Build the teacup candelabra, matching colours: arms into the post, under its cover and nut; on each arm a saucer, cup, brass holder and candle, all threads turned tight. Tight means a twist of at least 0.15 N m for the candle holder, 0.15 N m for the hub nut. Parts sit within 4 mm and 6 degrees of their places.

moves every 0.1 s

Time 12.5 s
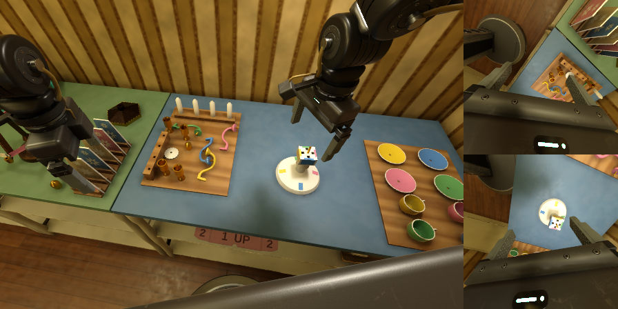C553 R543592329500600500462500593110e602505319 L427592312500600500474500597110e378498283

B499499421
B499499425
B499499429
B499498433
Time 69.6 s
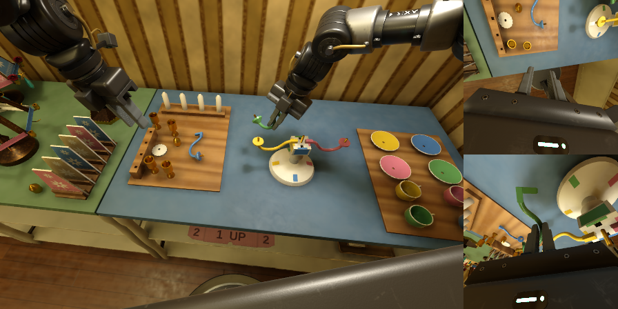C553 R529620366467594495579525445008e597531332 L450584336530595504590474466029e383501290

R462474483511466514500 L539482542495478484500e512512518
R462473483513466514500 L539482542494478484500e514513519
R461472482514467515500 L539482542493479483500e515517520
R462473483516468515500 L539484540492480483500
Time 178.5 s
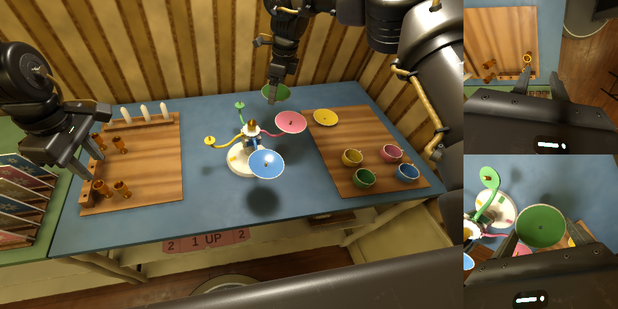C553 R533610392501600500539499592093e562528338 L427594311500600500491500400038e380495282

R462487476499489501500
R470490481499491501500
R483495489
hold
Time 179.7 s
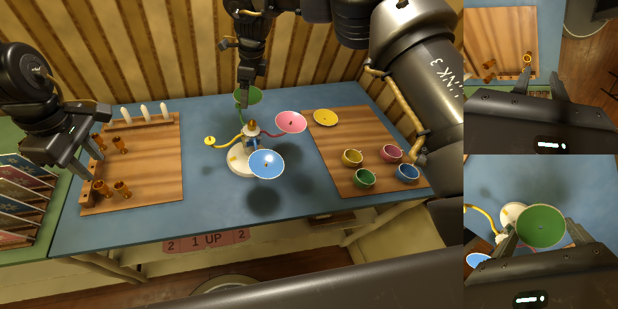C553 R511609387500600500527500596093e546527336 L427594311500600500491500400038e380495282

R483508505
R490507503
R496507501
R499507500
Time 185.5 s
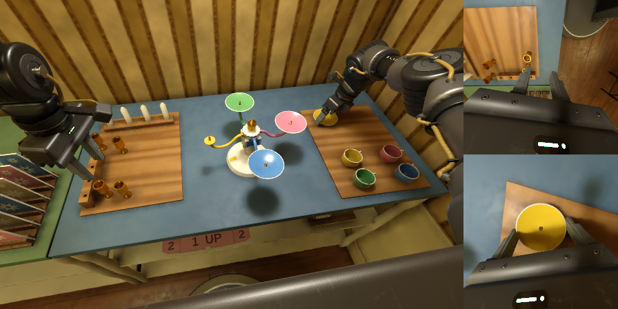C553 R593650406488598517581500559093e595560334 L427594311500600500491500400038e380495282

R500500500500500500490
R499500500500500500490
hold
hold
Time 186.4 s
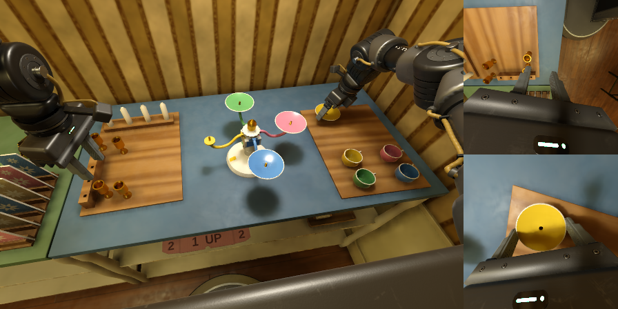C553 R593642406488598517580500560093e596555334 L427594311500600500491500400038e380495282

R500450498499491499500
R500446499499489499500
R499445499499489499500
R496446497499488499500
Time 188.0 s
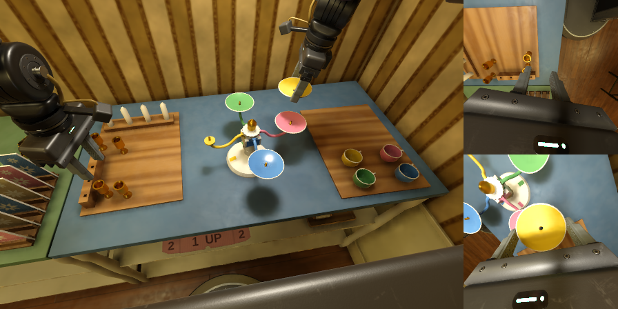C553 R542596378483598504518500598093e595517329 L427594311500600500491500400038e380495282

R451500473499488501500
R451500473500488501500e478495505
R451500473500489501500e476494505
R451500472500488501500
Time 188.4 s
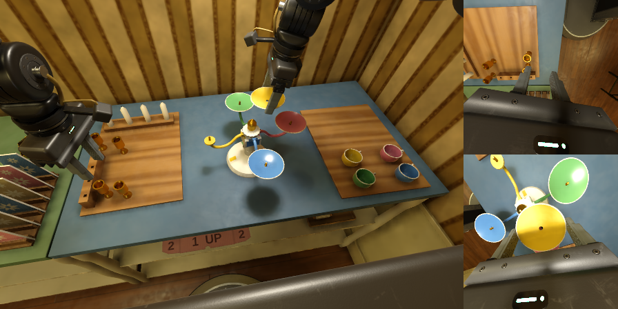C553 R521596367482598500501500600093e586516331 L427594311500600500491500400038e380495282

R452502472500488501500
R452506473500487501500
R456511475500487502500
R470521483500488502500
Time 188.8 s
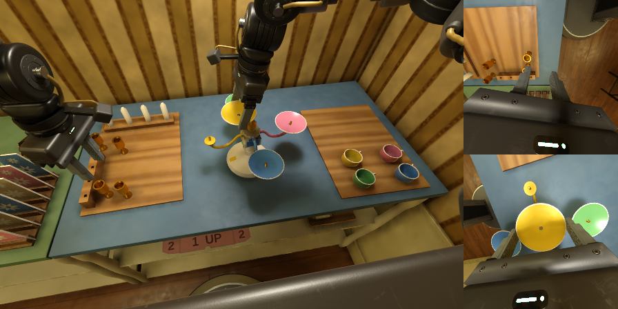C553 R502600356480598497482499598093e573517334 L427594311500600500491500400038e380495283

R486526492500491502500
R497518498499495501500
R501507500
R501500500
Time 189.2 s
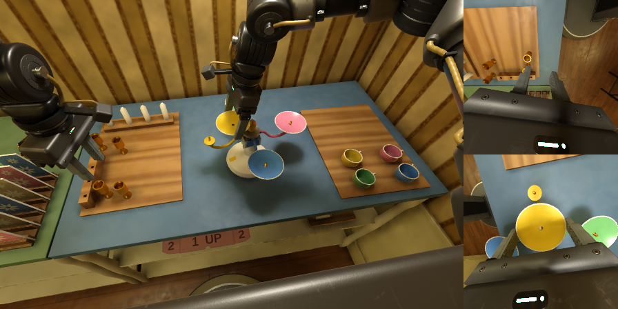C553 R500607355479598495475500597093e570522336 L427594311500600500491500400038e380495282

hold
hold
hold
hold
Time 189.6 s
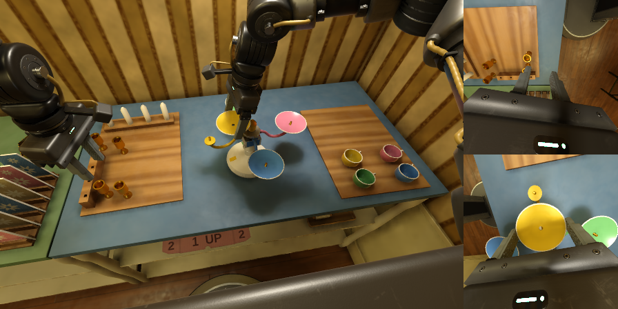C553 R500606355480598495475500597093e570522336 L427594311500600500491500400038e380495283

R501500500
hold
hold
R490503497
R479505494
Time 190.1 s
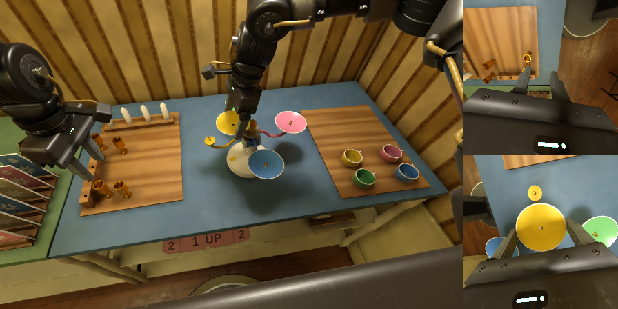C553 R499607354479598495475500597093e569522336 L427594311500600500491500400038e380495283

R473506492
R472506492
R474507493
R477507494
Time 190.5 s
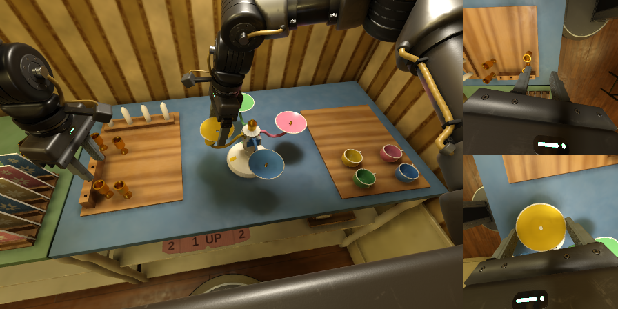C553 R488610351480598495475500597093e559524337 L427594311500600500491500400038e380495283

R485507496501500500500
R493508498
R498507499
R500507500
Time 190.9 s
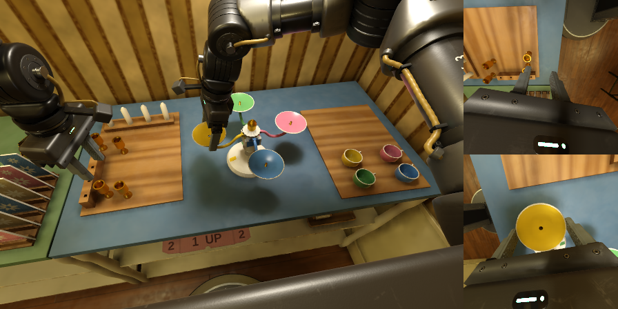C553 R483613350480598495475500597093e554526338 L427594311500600500491500400038e380495283

R500509500
R500512500
R500508500
hold
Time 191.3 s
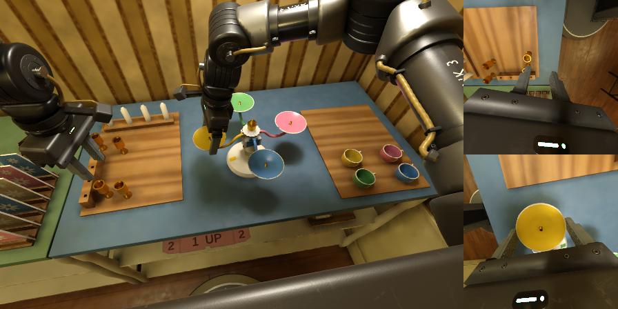C553 R483617350480598495475500597093e554529338 L427594311500600500491500400038e380495283

R501500500
hold
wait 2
R500500500500500500511
hold
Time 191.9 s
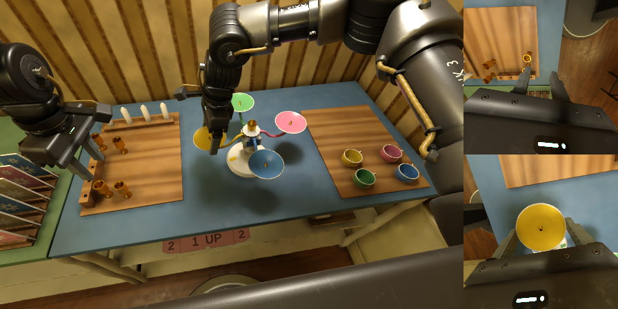C553 R483617350480598495475499597093e554529338 L427594311500600500491500400038e380495283

hold
hold
hold
hold
R500490500
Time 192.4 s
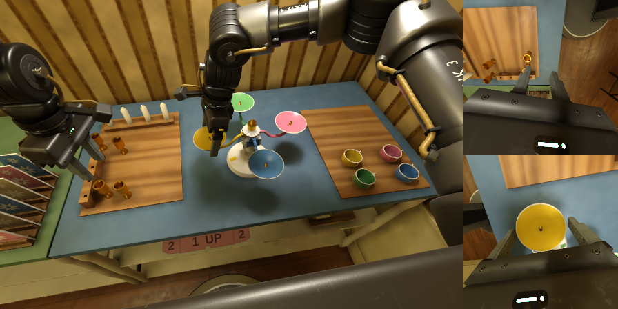C553 R483617350480598495475500597104e554529338 L427594311500600500491500400038e380495283

R500472500500501500500
R510463500499503499472
R527468501499506498500e524475494
R544479502499507498500
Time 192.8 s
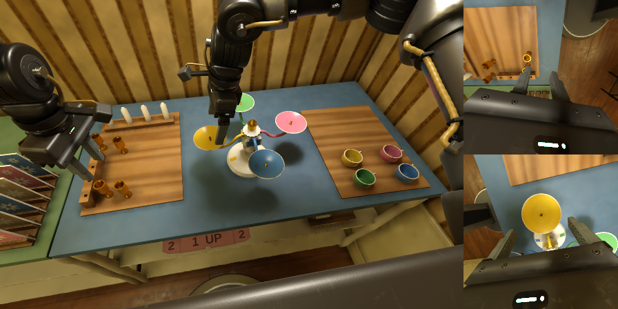C553 R491604351481598496481500598097e559521336 L427594311500600500491500400038e380495283

R554489503499507498500
R558497503499507497500
R558499504499507497500
R557500503499507497500
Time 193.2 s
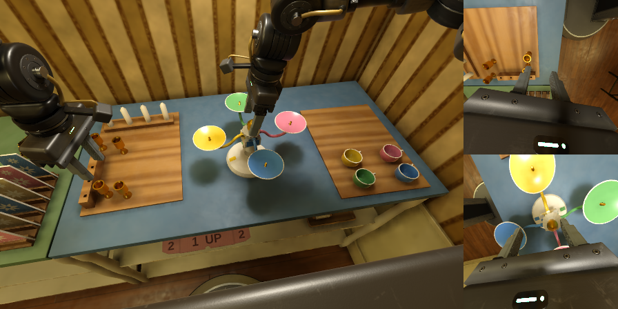C553 R515602352484599497492502600076e579518334 L427594311500600500491500400038e380495282

R557500503499507498500
R557500503499507498500e544498485
R558500503499507497500
R557501503499507497500
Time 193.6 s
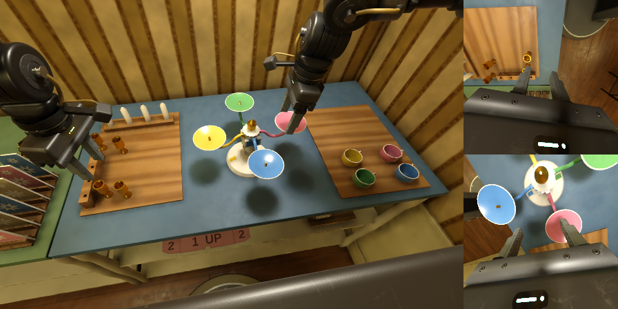C553 R539602353487599497502503600076e598518328 L427594311500600500491500400038e380495282

R557502504500507497500
R550507503500506498500
R536514502500505498500
R522514501500504498500
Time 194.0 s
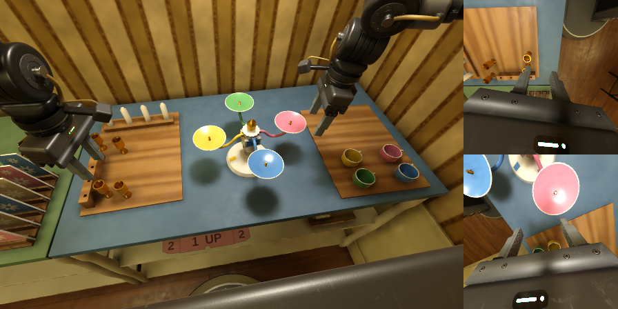C553 R558606354489599498511503599076e612521321 L427594311500600500491500400038e379495283

R508507501
hold
R499500500
hold
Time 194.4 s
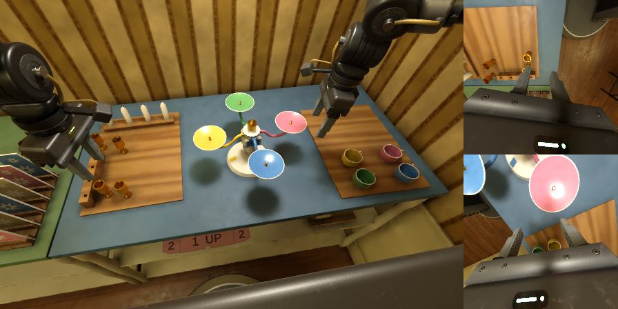C553 R559607354490599498512503599076e614522321 L427594311500600500491500400038e380495283

R500498500 L501498500
R500494500e499491500 L500494500e500494500
R500487500e499484500 L500488500e500487500
R500481499e499480500 L500481499e500482500
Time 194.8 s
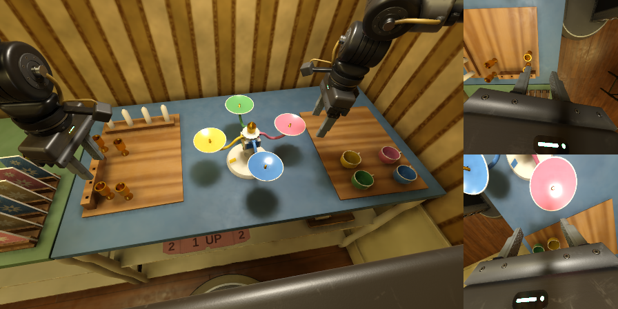C553 R559607354490599498512503599076e614522320 L427594311500600500491500400038e380496282

R500476499e500478500 L500476499e500478498
R500474500e500477500 L500474500e500476498
R500475500e500477500 L500476500e500477499
R500478500e500478500 L500478500e500479500
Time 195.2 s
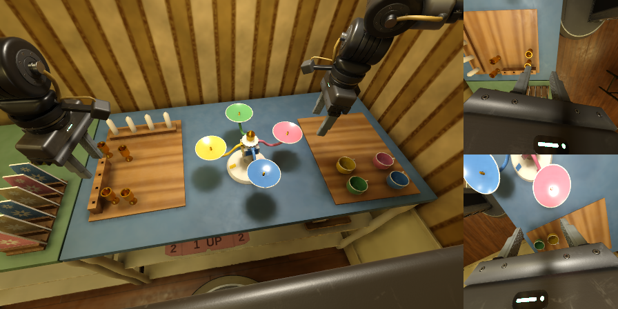C553 R559605354490599498512503599076e613522320 L427592311500600500491500400038e380495282

R500479500e499479500 L500479500e500479500
R500479500e499479500 L500479500e500479500
R500479500e500480500 L500479500e500479500
R500479500e500479500 L500479500e500479500
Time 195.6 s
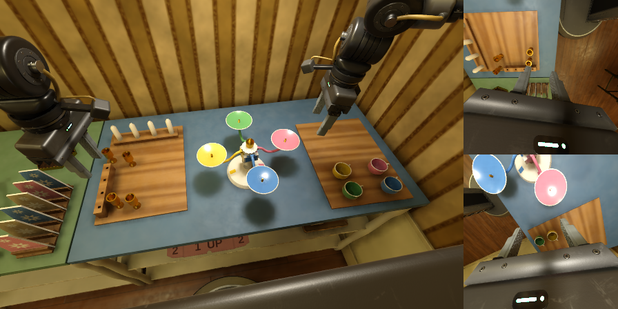C553 R559605354490599498512503599076e614522320 L427592311500600500491500400038e380495282

R500480499e500480500 L500480500e500479500
R500480499e500479500 L500479500e500480500
R500480500e500480500 L500479500e500480500
R500480500e499480501 L500481500e500480500
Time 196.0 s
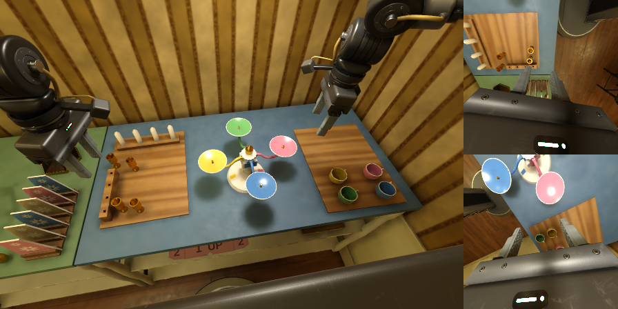C553 R559605354490599498512503599076e614522320 L427592311500600500491500400038e380495281

R500481500e499481501 L500481500e500480501
R500483500e500481501 L500483500e500481503
R500489500e500486502 L500489499e500486504
L500496499
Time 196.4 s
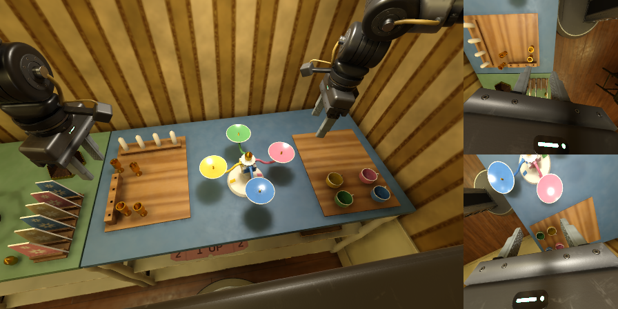C553 R559607354490599498512503599076e613522321 L427594311500600500491500400038e380496283

R500499500
hold
hold
hold
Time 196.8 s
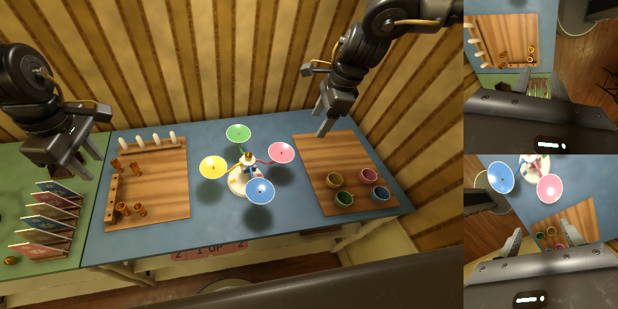C553 R559607354490599498512503599076e614522321 L427594311500600500491500400038e380495283

R514512500500503499500
R528525502499505499500
R539534502499506499500
R541535503500507499500
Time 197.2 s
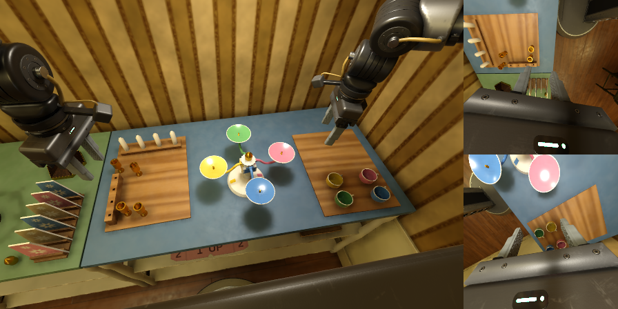C553 R571618355491600498519504598076e619528318 L427594311500600500491500400038e380495282

R543537502500507498500
R542537502500507498500
R541536502500507498500
R542537502501507498500
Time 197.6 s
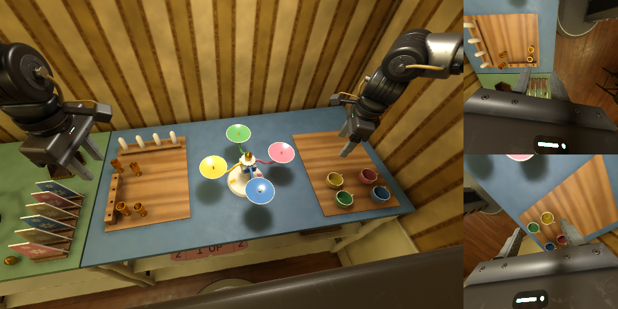C553 R589634356494600498529504596076e627537314 L427594311500600500491500400038e380495283

R542537502501507498500
R542536503500507498500
R542536503500507498500
R542537502501507498500
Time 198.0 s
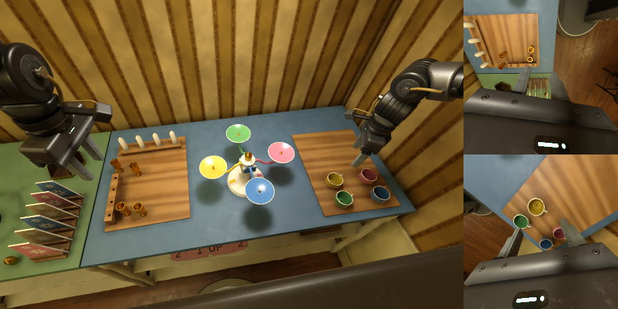C553 R607650357496600499539503592076e631546311 L427594311500600500491500400038e380495283

R541537502501507498500
R541536503501507498500e503525497
R542537503501507498500e501528498
R541535502501507498500e499526498
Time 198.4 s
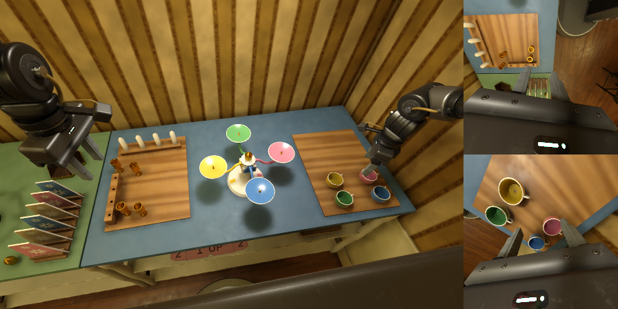C553 R624665357499600499548501588076e632556309 L427594311500600500491500400038e380495282

R536531502501506498500
R528525501501505499500
R515514501
hold
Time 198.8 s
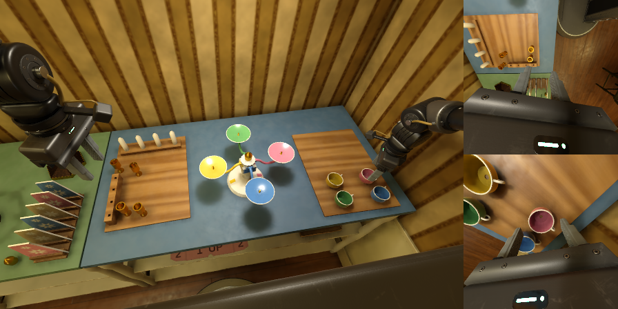C553 R634674358500600500553500585076e630564310 L427594311500600500491500400038e380495282

hold
R500499500
hold
R500502500
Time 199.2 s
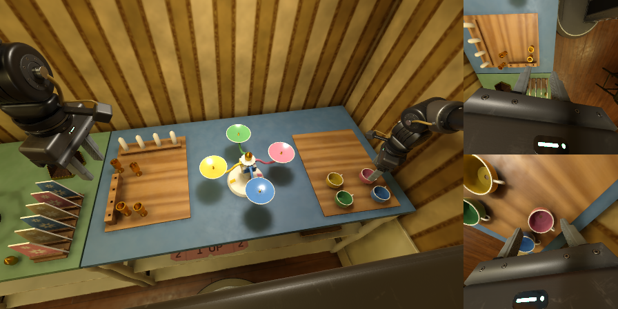C553 R634674358500600500553500585076e630564310 L427594311500600500491500400038e380495283

R500510500500501500500
R501518500
R501522499
R500521500
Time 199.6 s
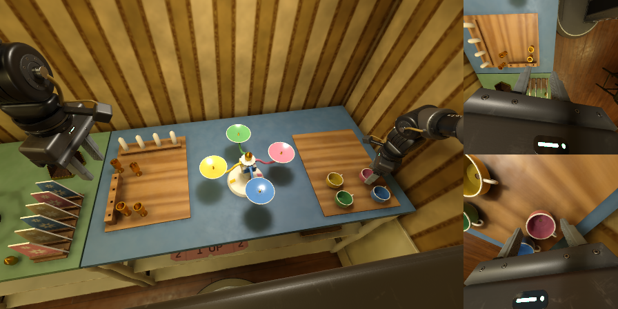C553 R635681358500600500554500584076e628569311 L427594311500600500491500400038e380495282

R500515500
R500509500
R500504499
hold
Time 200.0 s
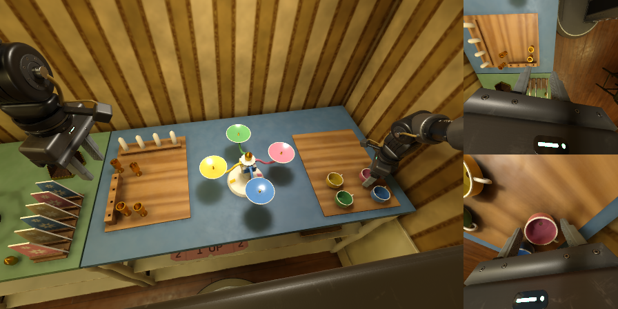C553 R635685358500600500554500584076e626573312 L427594311500600500491500400038e380495283

hold
R500499501500501500460
R500500501500501500460
R500500500500500500460
